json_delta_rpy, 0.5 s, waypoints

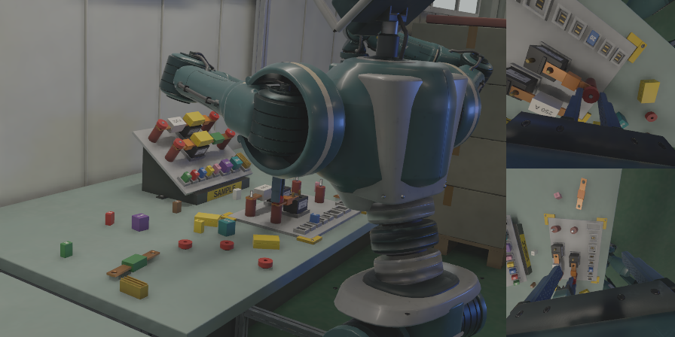R 348 -315 261, 0 0 -100, -85 -53 0, 110. L 364 -101 76, 1 2 -100, -55 84 1, 29. Base. Camera -612 906 480, 71 -67 -24, -67 -74 7

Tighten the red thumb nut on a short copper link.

{"right": {"position": {"x": -0.2, "y": -0.1, "z": 0.1}, "rotation": {"roll": 0.0, "pitch": -0.1, "yaw": -0.1}}, "left": {"position": {"x": -1.9, "y": -1.8, "z": 1.4}, "rotation": {"roll": -0.2, "pitch": 1.2, "yaw": -62.4}, "grip": 0.00}, "base": {"forward": -0.5, "left": -0.4, "turn_left": 0.0}}
